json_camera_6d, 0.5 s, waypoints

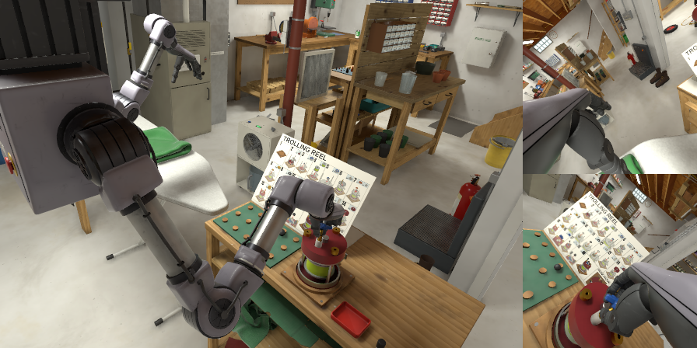R 165 162 965, 3 83 55, 47 -50 73, 4, tips 17 36 121, 22 60 123, 5 50 123, -12 43 56, -28 40 50. L -299 -385 1375, -7 86 51, -73 30 -61, 96, tips 15 12 123, 26 -105 124, 5 -106 125, -16 -106 122, -40 -102 103. Base. Camera 805, 7 -86 -51
{"right": {"position": [0.165, 0.162, 0.965], "rotation": [-0.881, -0.241, 0.407, 0.472, -0.496, 0.729], "gripper": 0.004, "thumb": [0.017, 0.036, 0.121], "index": [0.022, 0.060, 0.123], "middle": [0.005, 0.050, 0.123], "ring": [-0.012, 0.043, 0.056], "little": [-0.028, 0.040, 0.050]}, "left": {"position": [-0.299, -0.385, 1.375], "rotation": [0.679, 0.415, -0.605, -0.730, 0.302, -0.613], "gripper": 0.096, "thumb": [0.015, 0.012, 0.123], "index": [0.026, -0.105, 0.124], "middle": [0.005, -0.106, 0.125], "ring": [-0.016, -0.106, 0.122], "little": [-0.040, -0.102, 0.103]}, "base": [0.000, 0.000, 0.000]}

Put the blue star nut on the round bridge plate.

{"right": {"position": [0.164, 0.165, 0.967], "rotation": [-0.881, -0.245, 0.405, 0.473, -0.496, 0.728], "gripper": 0.000, "thumb": [0.016, 0.041, 0.120], "index": [0.022, 0.063, 0.124], "middle": [0.005, 0.049, 0.123], "ring": [-0.012, 0.043, 0.056], "little": [-0.028, 0.040, 0.050]}, "left": {"position": [-0.300, -0.385, 1.375], "rotation": [0.679, 0.416, -0.605, -0.731, 0.301, -0.613], "gripper": 0.096, "thumb": [0.015, 0.012, 0.123], "index": [0.026, -0.105, 0.124], "middle": [0.005, -0.106, 0.125], "ring": [-0.016, -0.106, 0.122], "little": [-0.040, -0.102, 0.103]}, "base": [0.000, 0.000, 0.000]}
